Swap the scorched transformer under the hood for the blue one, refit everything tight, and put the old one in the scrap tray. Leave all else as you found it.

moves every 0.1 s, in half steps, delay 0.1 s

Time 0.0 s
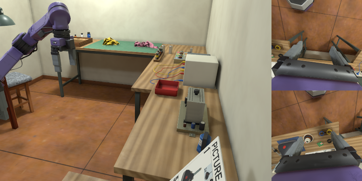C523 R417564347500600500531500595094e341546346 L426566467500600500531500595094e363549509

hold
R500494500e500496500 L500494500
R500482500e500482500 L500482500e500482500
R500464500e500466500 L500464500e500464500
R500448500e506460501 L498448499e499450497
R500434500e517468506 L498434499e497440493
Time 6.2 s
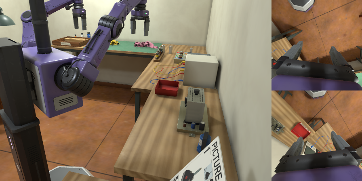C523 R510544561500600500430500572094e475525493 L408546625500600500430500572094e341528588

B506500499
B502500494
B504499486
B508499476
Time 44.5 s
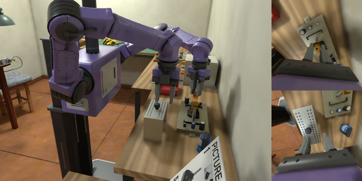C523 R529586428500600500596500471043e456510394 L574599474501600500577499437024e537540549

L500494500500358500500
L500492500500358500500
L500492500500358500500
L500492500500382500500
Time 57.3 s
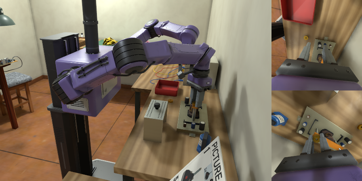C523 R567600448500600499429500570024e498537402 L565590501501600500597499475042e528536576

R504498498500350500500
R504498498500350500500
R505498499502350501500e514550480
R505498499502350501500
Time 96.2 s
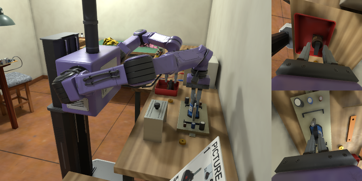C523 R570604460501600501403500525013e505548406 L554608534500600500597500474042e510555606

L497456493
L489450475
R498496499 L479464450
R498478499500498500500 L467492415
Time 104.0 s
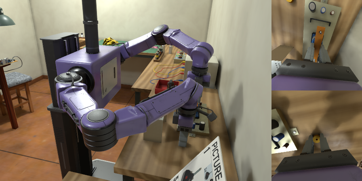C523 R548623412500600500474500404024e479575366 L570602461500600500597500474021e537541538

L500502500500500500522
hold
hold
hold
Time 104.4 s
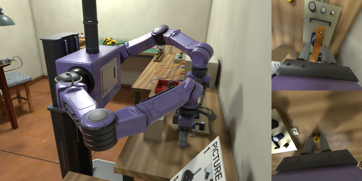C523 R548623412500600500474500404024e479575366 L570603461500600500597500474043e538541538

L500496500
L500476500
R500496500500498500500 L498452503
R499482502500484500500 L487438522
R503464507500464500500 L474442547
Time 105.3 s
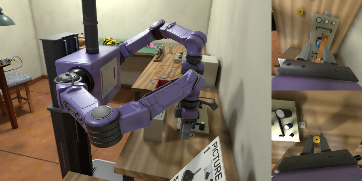C523 R551613418500600500516500401024e487573371 L562592476501600499597499474043e533534559

R556410609500364500500e589476593 L431542626e465522631
R554410607500364500500e582478603 L439560608
R551418598501374498500 L458578573
R544430585501388498500 L478582540
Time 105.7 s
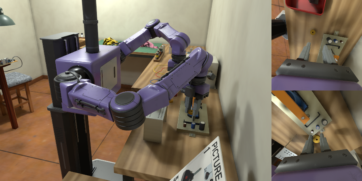C523 R562595439499600500587501451024e502568388 L551602498501600499597499474043e528539579

R534462563501412498500 L491570515
R524494542501434498500 L495550504
R513518522500458500500 L497530501
R504526509500476500500 L500516500
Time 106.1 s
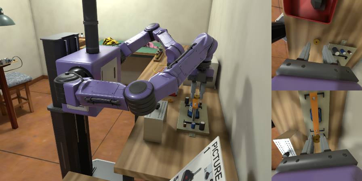C523 R567592448500600500600500495024e507569399 L549612500500600500597500474043e529543581

R501522503
R500514500500496500500
hold
R498504499
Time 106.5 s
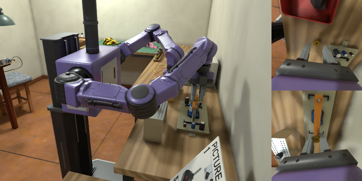C523 R567595448499600500600501499024e507571399 L550613500500600500597500474043e529543580

hold
hold
R500500500
hold
hold
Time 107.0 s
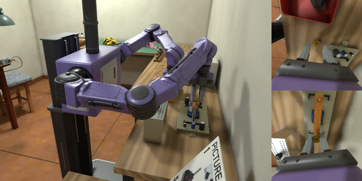C523 R567595448499600500600501499024e507572399 L550613500500600500597500474043e529543580

R499500502501500498500
R498502503
R497510501
R497518501
R500522500
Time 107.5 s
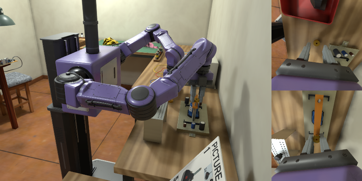C523 R567597449500600500600500499024e507573399 L550613500500600500597500474043e529543580

R500520500
R500514500
hold
hold
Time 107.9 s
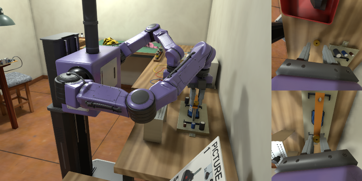C523 R567599449500600500600500500024e507575398 L550613500500600500597500474043e529543580

hold
R500506500500548500500e499496497
R500506500500598500500
R500506500500636500500
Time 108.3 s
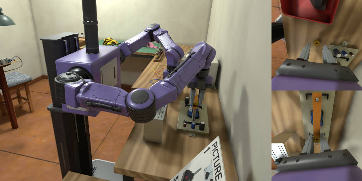C523 R567599449500600500597500476024e507573398 L550613500500600500597500474043e530543580

R500506500500648500500e490456482
R498504499500650500500
R498504499500650500500e492454490
R498504499500650500500
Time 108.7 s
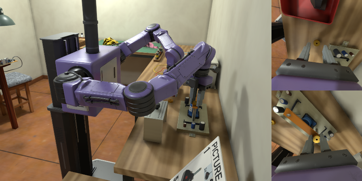C523 R567599448501600500533500406024e505565395 L550613500500600500597500474043e530543580

R497504501499650502500e489454496
R497504501499652502500
R497504501499652502500
R497504501500652500500e490448505
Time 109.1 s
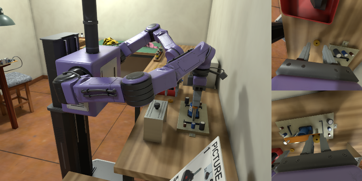C523 R567599448500600499457500410024e503556395 L550613500500600500597500474043e530543580

R496504502502650501500
R498504503502650501500e489456510
R498504503502650501500
R498504503502650501500e489456514
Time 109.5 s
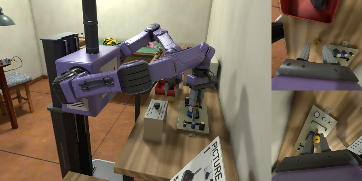C523 R567599448500600500401500488024e501547397 L549613500500600500597500474043e529543580

R498504503502650501500
R498504503502650501500e489456519
R500504504502652501500
R501504503502652501500e487458525
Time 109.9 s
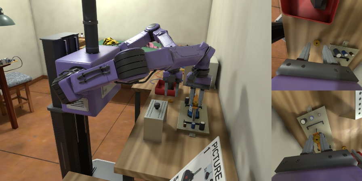C523 R567599448500600500429500570024e499539400 L549613500500600500597500474043e530543580

R501504503502652501500
R501504503502650501500e486458531
R501504503500650500500
R501504503500650500500e484460537
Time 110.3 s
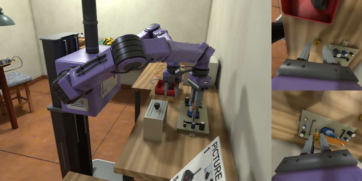C523 R567599448500600500510500600024e496531405 L549613500500600500597500474043e529543580

R501504503500652500500
R502504501500652500500
R502504501500652500500e483466548
R502504501500650500500
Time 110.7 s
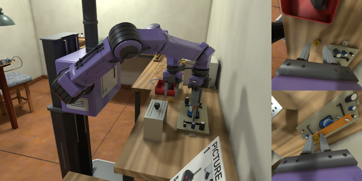C523 R567599448500600500578500563024e493525413 L549613500500600500597500474043e530543580

R500504500500650500500
R500504500500650500500e485476556
R500504500500644500500
R500504500500602500500
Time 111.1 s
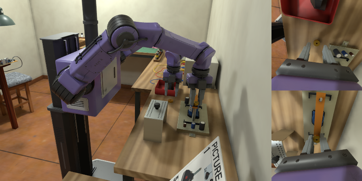C523 R567599449500600500596500471024e490520422 L550613500500600500597500474043e530543580

R500504500500554500500
hold
hold
hold
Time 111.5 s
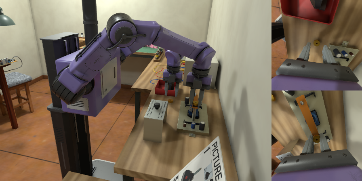C523 R567599449500600500591500458024e490520425 L550613500500600500597500474043e529543580

R500504500500502500512
hold
R500500500500492500500
R498498499500452500500
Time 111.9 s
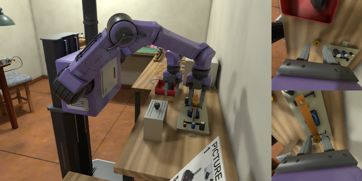C523 R567600449500600500591500458036e490520425 L550613500500600500597500474043e529543580

R498498499500408500500e509512459
R498500499500376500500
R501500498500364500500
R500500500500360500500e514526445
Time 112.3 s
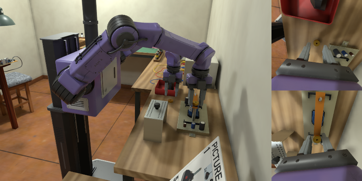C523 R567599448500600500595500531036e492522418 L550613500500600500597500474043e529543581

R500498500500360500500
R500498500500360500500
R500500500500360500500e516536454
R500500500500360500500
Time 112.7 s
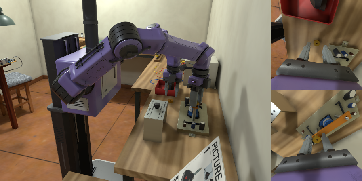C523 R567599449500600500549500587036e494527410 L550613500500600500597500474043e529543580

R500500500502360501500
R500500500500360500500e516542463
R500500500500360500500
R500500500500360500500
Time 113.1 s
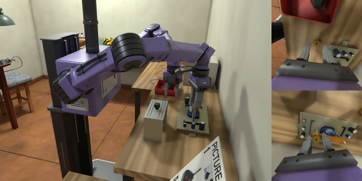C523 R567599449500600500458500591036e497534403 L550613500500600500597500474043e529543580

R500500500500360500500e517546473
R500500500500360500500
R501500498500360500500
R501500498500360500500e513544482
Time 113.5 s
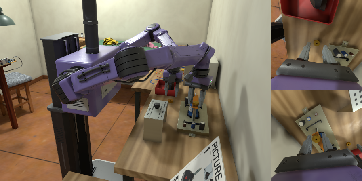C523 R567599448500600500404500528036e499542399 L550613500500600500597500474043e529543580

R500498500500360500500
R500498500500360500500e514550485
R500500500500360500500
R500500500500360500500e512552488
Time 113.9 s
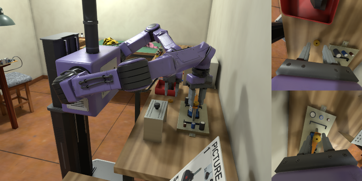C523 R567599449499600500410499456036e502550396 L550613500500600500597500474043e529543580

R500500500500360500500
R500500500500360500500
R500500500500360500500e508548495
R498500499500360500500
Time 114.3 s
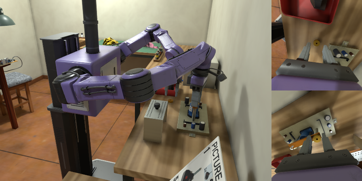C523 R567599448500600500473499404036e504558395 L550613500500600500597500474043e529543580

R500500500500368500500e509550501
R500500500500408500500
R500500500500452500464
hold
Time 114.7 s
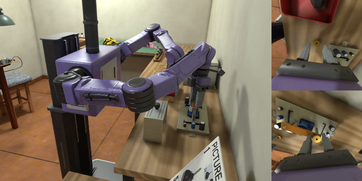C523 R567599448500600500534500406024e505564396 L550613500500600500597500474043e530543580

hold
hold
R499500502500508500500
R499500502500548500500
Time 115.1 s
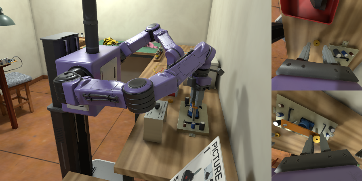C523 R567599448500600500533500406024e505564396 L550613500500600500597500474043e530543580

R499500502500592500500e494470499
R499500502500624500500
R499500502500636500500e488456497
R499500502500640500500
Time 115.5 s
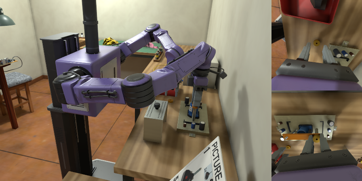C523 R567599448500600500471500404024e504558395 L550613500500600500597500474043e529543580

R499500502500642500500e489454503
R499500502500642500500
R499500502500640500500e489458507
R499500502500640500500
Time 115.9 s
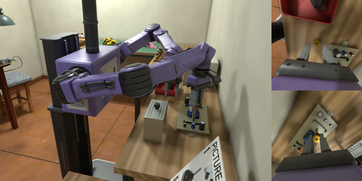C523 R567599448500600500405500468024e502550396 L550613500500600500597500474043e530543580

R499500502500640500500
R499500502500640500500e487452518
R499500502500640500500
R499500502500642500500e488460521
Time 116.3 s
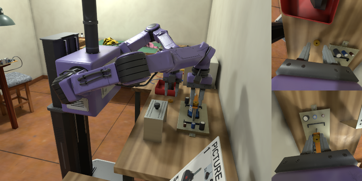C523 R567599448500600500413500549024e499541399 L550613500500600500597500474043e529543580

R499500502500642500500
R499502502500640500500e487460525
R499502502500640500500
R501502503500640500500e488460532
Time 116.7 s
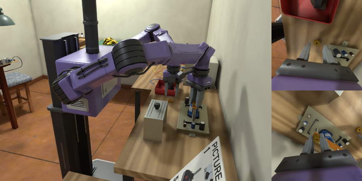C523 R567599448500600500469500595024e497534403 L550613500500600500597500474043e529543580

R501502503500640500500
R501502503500640500500
R499502502502640501500e485466540
R499502502500640500500
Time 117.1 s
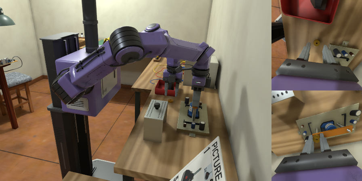C523 R567599448500600500560500580024e494527410 L550613500500600500597500474043e530543580

R499502502500640500500e486472543
R499502502500640500500 L500500500
R500502500500640500500
R500502500500642500500e487478553
